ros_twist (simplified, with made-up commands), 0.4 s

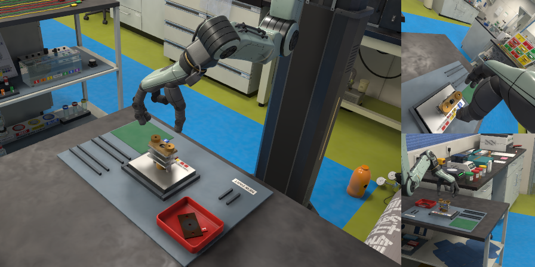R 573 -14 152, 0 0 -100, 39 -92 0, 71, tips 18 6 149, 31 96 150, 8 95 150, -13 48 80. Base. Camera 1066 584 641, -61 -56 -56, -71 70 8

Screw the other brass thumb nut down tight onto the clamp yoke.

twist: {linear: {x: -0.131, y: 0.003, z: 0.078}, angular: {x: 0.01, y: 0.00, z: 1.24}}
gripper: {position: 0.061}
thumb: {thumb_x: 0.002, thumb_y: 0.022, thumb_z: 0.000}
index: {index_x: 0.000, index_y: 0.000, index_z: 0.000}
middle: {middle_x: 0.000, middle_y: 0.000, middle_z: 0.000}
ring: {ring_x: 0.000, ring_y: 0.000, ring_z: 0.000}
cmd_vel: {linear: {x: 0.000, y: 0.000}, angular: {z: 0.000}}
